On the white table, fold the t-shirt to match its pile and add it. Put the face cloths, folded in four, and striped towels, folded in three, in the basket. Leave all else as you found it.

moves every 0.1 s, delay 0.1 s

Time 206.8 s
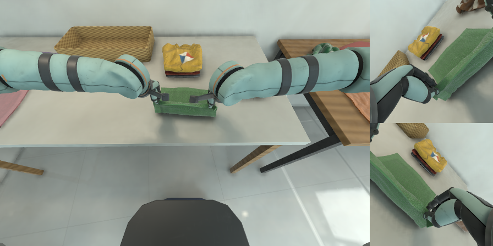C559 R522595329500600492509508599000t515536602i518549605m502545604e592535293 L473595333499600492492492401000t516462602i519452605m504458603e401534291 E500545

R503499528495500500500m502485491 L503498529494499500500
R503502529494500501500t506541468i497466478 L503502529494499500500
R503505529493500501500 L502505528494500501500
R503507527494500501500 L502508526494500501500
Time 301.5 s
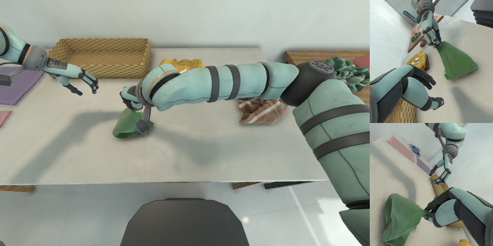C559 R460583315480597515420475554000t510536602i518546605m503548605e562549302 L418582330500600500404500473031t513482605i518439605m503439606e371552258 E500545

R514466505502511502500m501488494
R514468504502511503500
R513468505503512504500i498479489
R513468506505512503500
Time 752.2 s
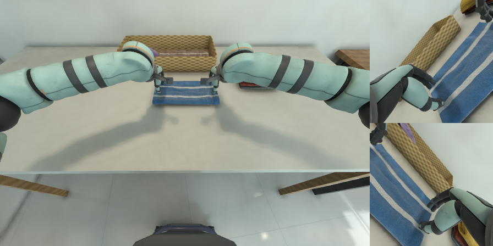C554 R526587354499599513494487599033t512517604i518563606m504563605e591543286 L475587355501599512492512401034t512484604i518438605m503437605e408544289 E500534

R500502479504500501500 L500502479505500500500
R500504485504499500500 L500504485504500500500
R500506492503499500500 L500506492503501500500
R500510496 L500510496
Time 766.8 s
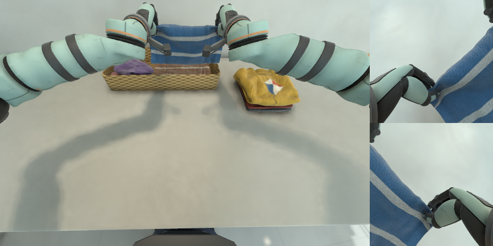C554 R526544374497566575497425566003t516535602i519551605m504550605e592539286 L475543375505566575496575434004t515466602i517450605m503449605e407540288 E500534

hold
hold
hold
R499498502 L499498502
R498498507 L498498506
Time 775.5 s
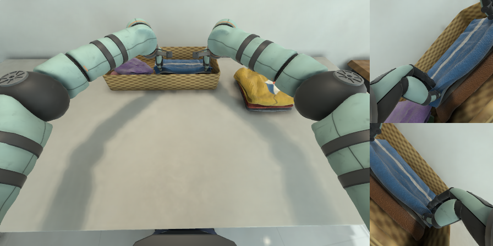C554 R522585386500599510497489599004t515532603i518549605m503548604e564543294 L472585386500599510496510401006t515469604i518451605m503451605e430543295 E500534

R500497495t497494501i500503500m500504501 L500497495i500496501m500496501
R500497495t498488501i500509501m501509501 L500498495t498510500i500491500m501492500
R500498495t499495500i500503500m500503500 L500498496t499504500i500498500m500498500
R500498495t500493500i500507500m500507500 L500497496t500506500i500494500m500495500
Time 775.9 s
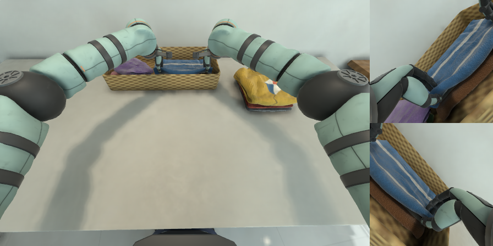C554 R522585385500599511497489599022t512522605i518557605m504556606e566543294 L472585385500599510496510401021t513478605i518444605m504444605e428543294 E500534

R500498496t500499500i500501500m500501500 L500497496t500502500i500498500m500498500
Rt500494500i500506500m500506500 L499498496t500506500i500493500m500493500
R500498497 Lt500505500i500495500
hold
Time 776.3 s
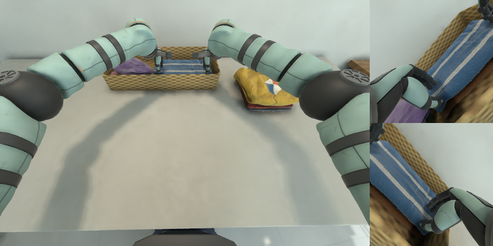C554 R522584384500599510497490599032t512517604i518562605m503562605e566543294 L471584384500599510496510401032t513482605i518438605m503438605e427543294 E500534

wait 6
R500498498
hold
hold
R500496498 L500497498
R500494497 L501495498501500500500
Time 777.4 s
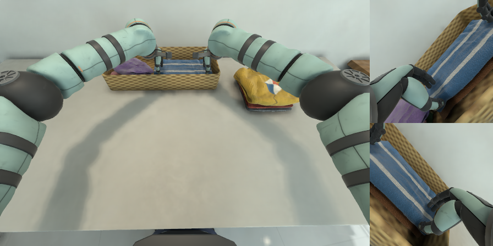C554 R522584384500599510497490599035t512515604i518563605m503563605e566543294 L471584384500599510496510401035t513484605i518437605m503437605e427543294 E500534

R500492497501500500500 L500492497
R500490496 L500489496502500500500
R500488496501500500500 L500488496502500500500
R500487496502500500500 L500487496502500500500
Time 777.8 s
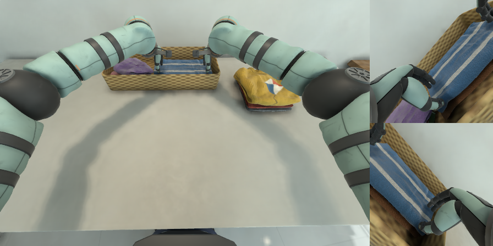C554 R522582383500599511497489599035t512515604i518563605m503563605e567541294 L472582384500599512496512401035t513484605i518437605m503437605e426542294 E500534

R501487496502500500500 L500488496502500500500
R501489496502500500500 L501490496
R500492497 L500492497501500500500
R500494497 L500494498
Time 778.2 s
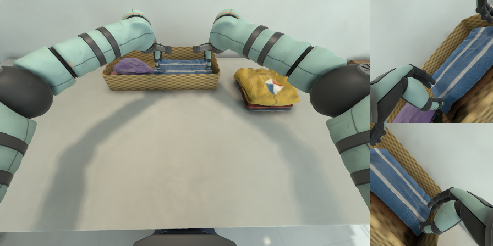C554 R522577383500599514497486599035t512515604i518563605m503563605e569539294 L472577383500599514496514401035t513484605i518437605m503437605e424539294 E500534

L500496498
L500497498
hold
hold
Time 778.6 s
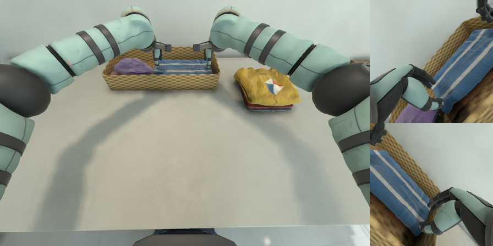C554 R522576382500599514497486599035t512515604i518563605m503563605e570539294 L472576383500599515496515401035t513484605i518437605m503437605e424539294 E500534

R500493497501500500500t500499500i500501500m500502500 L499493497502500500500t500502500i500499500m500499500
R501487495503500500500t500498500i500502500m500503500 L499487495503500500500i500498500
R502480493504500501500t500496500i500503500m500504500 L498481493503500500500t500504500i500497500m500497500
R503476491505500501500t500498500m500502500 L497477491504500499500t500502500i500498500m500498500
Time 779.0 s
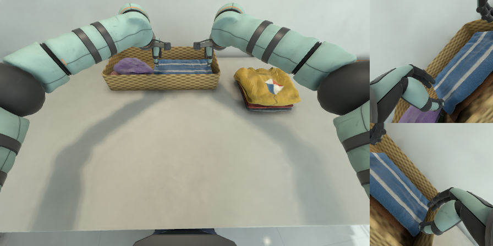C554 R522573381500599517497483598038t512514604i518564605m503565605e571538293 L471573382500598518496518402037t513486605i518435605m503436605e423538293 E500534

R505475488506500500500t500495500i500505500m500505500e514489495 L495475488506500499500t500506500i500495500m500494500e486489495
R507476485506500500500t501498500i500502500m500502500 L493476485506500500500t500502500i500498500m500498500
R509479482506500501500t501493500i500507500m500506500 L491479481506500500500t500507500i500494500m500494500
R511482480505500501500t500498500i500502500m500501500 L490482479505501500500t500502500i500498500m500498500
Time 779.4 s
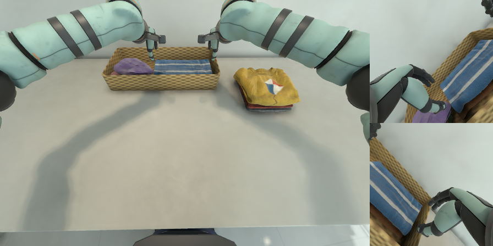C554 R525562376499596527497473596047t513509604i518569605m503570605e582532290 L468562376501596527496527404047t512491605i518431606m503431605e412532289 E500534

R513484477504500500500t500493500i500506500m500506500 L488485477504500500500t500507500i500493500m500493500
R515486474504500500500t500498500i500502500m500502500 L485486474504500499500t500502500i500497500m500498500
R517488471504500500500t500493500i500507500m500507500 L483487471504500500500t500507500i500493500m500493500
R518489470504500500500t500498500i500502500m500502500 L483489470504500500500t500503500i500497500m500497500
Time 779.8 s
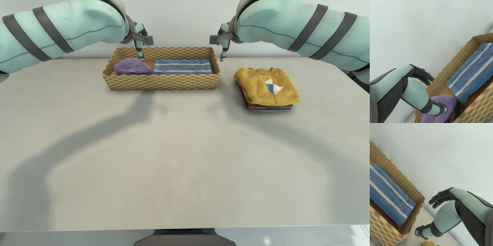C554 R532556365498594534497466594058t513504605i518575605m503575606e594529283 L462556365502594534496534406058t512496605i518425606m503425606e400530283 E500534

R518491471504500500500t500493500i500507500m500507500 L483491471504500500500t500508500i500493500m500492500
R518494472504500500500t500497500i500503500m500503500 L482494472504500500500t500504500i500497500m500497500
R518496474503500500500t500492500i500507500m500507500e522495481 L482496474503500500500t500507500i500494500m500494500
R518497474t500497500i500503500m500503500 L482496475
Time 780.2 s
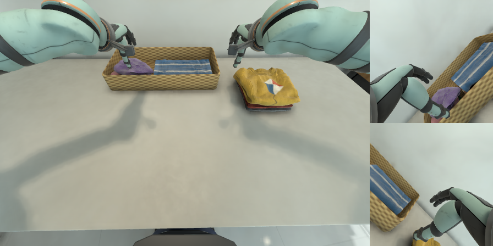C554 R540553353498591540497460591071t513498605i518581606m503581606e605527275 L454553354502591541496541409072t512503605i518418606m503419606e389529274 E500534

R518496474501500500500t500495500i500505500m500506500 L482497474501500500500t501504499i500496499m500495499
R519497475t500497499 L482497474t501503499i500497499m500496499
R520498475501500500500t500496499i500503499m500504499 L482497475501500500500m500496500
R520498475i500502499m500503499 L481498475501500500500m500498500
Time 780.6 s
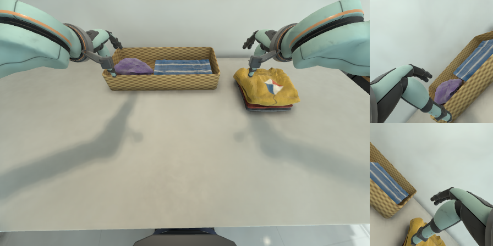C554 R548553343498591542497458591081t513492604i518586605m503586605e615526264 L446553343502591542496542410081t513508604i518413605m503413605e380527263 E500534

R517498477501500500500t500498499i500502499 L482498477501500500500t500502499i500498499m500498500
R515498480m500502500 L484498481t500501500i499499500m501500500
R512498485i500502500 L488499485500500500500t500502500i500498500m501498500
R508499490500500500500t500498500 L492499490i500499500
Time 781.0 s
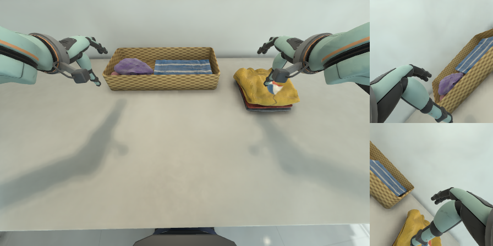C554 R555552334498590544497456590081t512491603i518589604m503589605e621525255 L439553335502590544496544410081t513510603i518411604m504412605e374526253 E500534

R504499495 L496499495500500500500m500499500
hold
hold
hold
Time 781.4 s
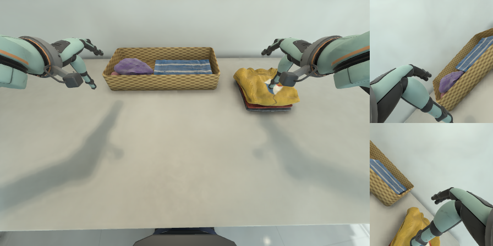C554 R556553333498590544497456590081t512489603i518589604m503589605e621525253 L438553334502590544496544410081t513510603i518411604m504410605e374525251 E500534

L500498498
R500498499
hold
hold
hold
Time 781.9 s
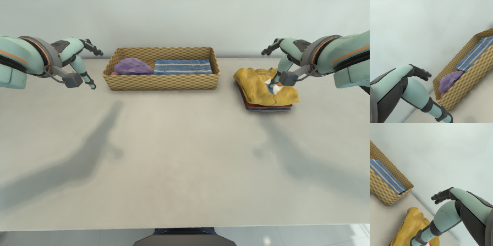C554 R556552333498590543497456590081t512489603i518589604m503589605e621525253 L438553334502590544496544410081t513510603i518411604m504410605e373525251 E500534

hold
hold
hold
hold
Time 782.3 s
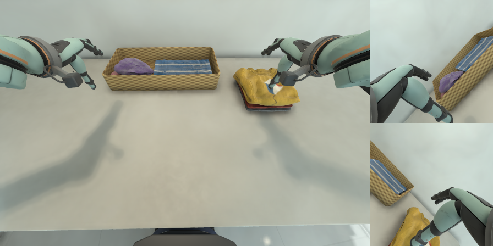C554 R556552333498590543497456590081t512489603i518589604m503589605e621525253 L438553334502590544496544410081t513510603i518411604m504410605e374525251 E500534

hold
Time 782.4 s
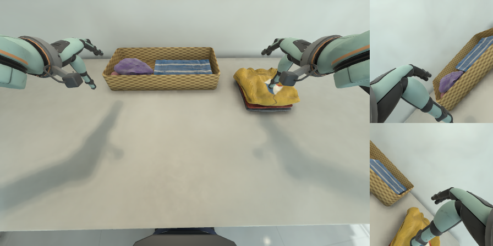C554 R556552333498590543497456590081t512489603i518589604m503589605e621525253 L438553334502590544496544410081t513510603i518411604m504410605e374525251 E500534

hold
hold
hold
hold
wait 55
done
